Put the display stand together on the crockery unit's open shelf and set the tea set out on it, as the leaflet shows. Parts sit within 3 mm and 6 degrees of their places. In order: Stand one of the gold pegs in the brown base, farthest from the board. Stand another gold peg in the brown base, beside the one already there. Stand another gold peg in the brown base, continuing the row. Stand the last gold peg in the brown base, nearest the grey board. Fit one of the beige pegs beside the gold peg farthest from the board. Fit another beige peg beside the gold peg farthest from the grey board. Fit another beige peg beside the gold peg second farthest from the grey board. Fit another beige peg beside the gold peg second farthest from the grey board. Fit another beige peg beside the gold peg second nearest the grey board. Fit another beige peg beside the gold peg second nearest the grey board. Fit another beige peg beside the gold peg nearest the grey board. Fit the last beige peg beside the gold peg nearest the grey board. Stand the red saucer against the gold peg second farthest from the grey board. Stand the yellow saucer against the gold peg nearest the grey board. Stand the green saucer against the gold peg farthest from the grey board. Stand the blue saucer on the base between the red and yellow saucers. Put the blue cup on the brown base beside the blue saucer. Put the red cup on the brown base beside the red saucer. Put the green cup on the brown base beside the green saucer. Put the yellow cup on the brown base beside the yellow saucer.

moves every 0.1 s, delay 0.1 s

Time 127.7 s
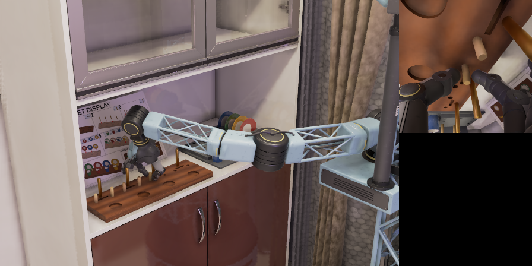C522 R448732714510592538415488552020t500478675i530608670m500521677r470609669e552686663

R499492497i500514490r500511491
R499487496i500510492
R498484495r500504497
R502482496i500503497e502496499
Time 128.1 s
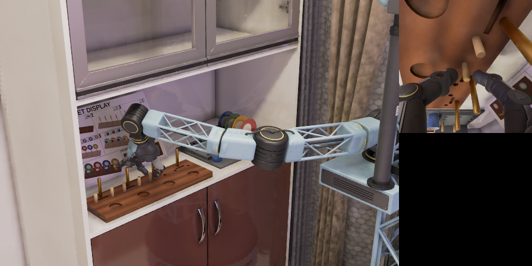C522 R447728712510592538415488552022t500476675i530622660m500521678r470623658e552683664

R512481500501502500500i500504496e507499488
R524482506502504501500
R534483512502505501500
R542487519502505501500t500501501i500503497m500499501e517505466
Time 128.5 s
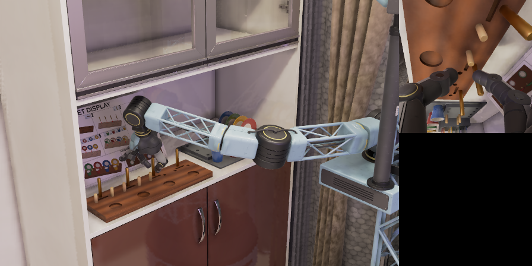C522 R454721713510592539417486554022t500476675i530622660m500521678r470625657e557682654

R546492526502505500500t500502500i500502498m500496499r500499501e518510469
R546497531503505500500t500500501i500503497m500500501r500500499e513511476
R543501536502505499500t500501500e509511485
R539503540501505499500i500503497e504509494
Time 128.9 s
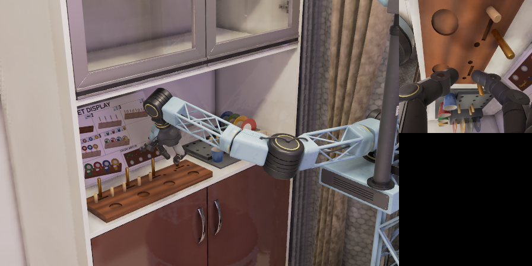C522 R472718724511591540421484560019t500477676i530620661m500520678r470623659e563686643

R534505543500506499500r500503497e498507502
R529504545500506499500r500503497e493504510
R525501549500507499500i500503497r500503497e487500518
R522503552498508498500m500500499e484498526
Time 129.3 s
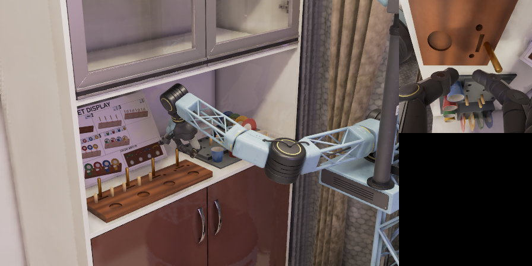C522 R486720742515591538426484566020t500477676i530619662m500521679r470620661e561688646

R519500554498508498500i500503497r500503497e481494532
R518502554497508499500i500507494r500506495e481497535
R516500554497507499500e483494535
R516501554497507499500i500508493e483494538
